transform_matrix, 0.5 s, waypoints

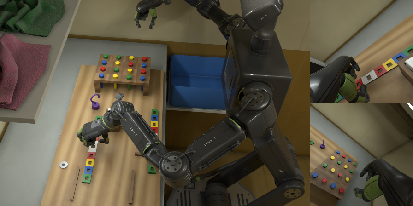R 421 -355 277, 0 0 -100, 100 0 0, 21, tips 15 21 124, 15 72 125, 6 43 74, -10 40 66, -21 39 59. L 581 135 51, 2 0 -100, -100 -1 -2, 26, tips 16 -19 106, 16 -75 108, 6 -44 74, -10 -40 66, -21 -39 60. Base. Camera 388 1103 1161, -2 -74 -67, -100 -3 6
right matrix: -0.001 1.000 -0.003 0.421 1.000 0.001 0.001 -0.355 0.001 -0.003 -1.000 0.277; gripper: 0.021; thumb: 0.015 0.021 0.124; index: 0.015 0.072 0.125; middle: 0.006 0.043 0.074; ring: -0.010 0.040 0.066; little: -0.021 0.039 0.059
left matrix: 0.008 -1.000 0.022 0.581 -1.000 -0.008 0.004 0.135 -0.004 -0.022 -1.000 0.051; gripper: 0.026; thumb: 0.016 -0.019 0.106; index: 0.016 -0.075 0.108; middle: 0.006 -0.044 0.074; ring: -0.010 -0.040 0.066; little: -0.021 -0.039 0.060
base: 0.000 0.000 0.000

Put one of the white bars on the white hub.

right matrix: 0.000 1.000 -0.002 0.421 1.000 0.000 0.001 -0.355 0.001 -0.002 -1.000 0.278; middle: 0.006 0.043 0.075; ring: -0.010 0.040 0.067; little: -0.020 0.039 0.060
left matrix: 0.009 -1.000 0.024 0.581 -1.000 -0.009 0.004 0.135 -0.004 -0.024 -1.000 0.043; middle: 0.006 -0.043 0.074
